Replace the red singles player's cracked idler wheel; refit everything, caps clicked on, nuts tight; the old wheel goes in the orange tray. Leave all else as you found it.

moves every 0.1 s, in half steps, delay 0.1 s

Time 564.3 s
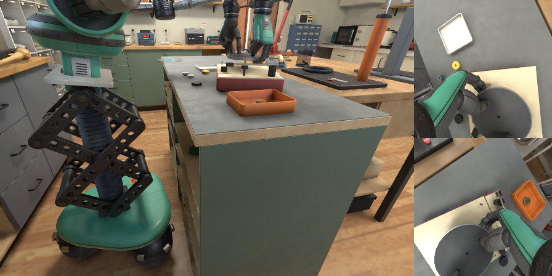C528 R545521462472580553536560429019t515538623i524573626m506573626r490543556l478542551e497471385 L532523486529576443535435432018t515466623i524432625m506433625r490457556l478458551e450479530

R498508501 L499508498
R498508501 L499508498
R498508501 L500506500
R498506501 L500504500
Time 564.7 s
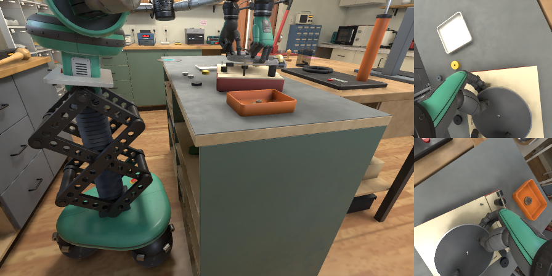C528 R545523462472580553536560429019t515539623i524573626m506573626r490543556l478542551e497472385 L532525486529576443535435432018t515466623i524432625m506433625r490457556l478458551e450480530

L500502500
hold
R498500501
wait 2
R498506501 L500506500
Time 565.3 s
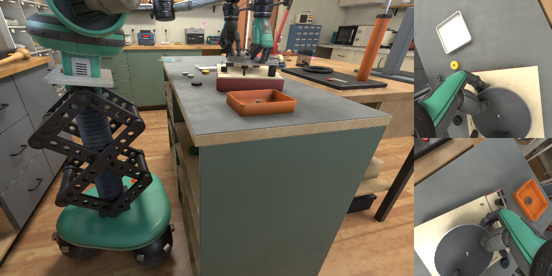C528 R545524461472580553536560429019t515538623i524573626m506573626r490543556l478542551e497472385 L532525486529576443535435432018t515466623i524432625m506433625r490457556l478458551e450481530

R498514501 L500514500
R498518501t500509497 L500516500
R498516501 L500514500
R498512501 L499510498
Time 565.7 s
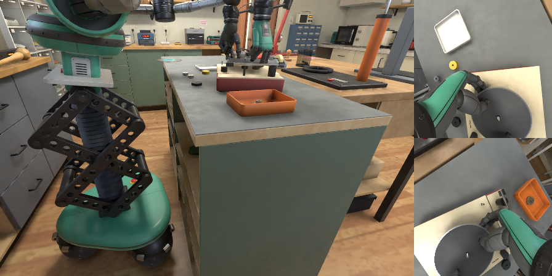C528 R545526462472580553536560429019t515538623i524573626m506573626r490543556l478542551e497473385 L532528486529576442535435432018t515466623i524432625m506433625r490457556l478458551e450482530

R498508501 L499508498
hold
hold
hold
